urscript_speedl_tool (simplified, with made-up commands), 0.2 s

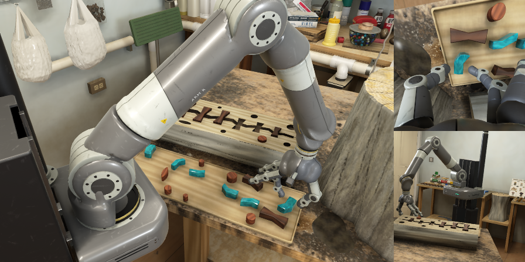R 292 734 706, -4 100 3, -79 -5 61, 41, tips 0 -34 176, 30 125 157, 0 31 178, -30 124 157. Base. Camera 794, 0 57 82, 100 0 0

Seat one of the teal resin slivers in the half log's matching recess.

speedl(in_tool([0.000, -0.001, 0.021, 0.00, 0.00, 0.00]), a=5)
rq_move(187)
set_thumb([0.000, 0.011, 0.001])
set_index([0.000, 0.000, 0.000])
set_middle([0.000, -0.013, 0.001])
set_ring([0.000, 0.000, 0.000])
set_base([0.000, 0.000, 0.00])
